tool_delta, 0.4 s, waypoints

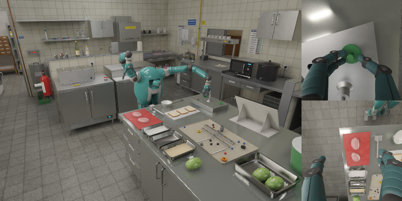R -230 559 2020, 0 100 0, 87 0 49, 126, tips 0 -75 146, 12 74 147, -12 74 147. L 706 923 2398, -4 100 1, 98 4 19, 28, tips 0 23 146, 12 -22 147, -12 -22 146. Base. Camera 1003, -1 38 92, 100 1 0

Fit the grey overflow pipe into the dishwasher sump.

R500500500 L503496405500500500514t500507500i500493500m500493501 B500500500
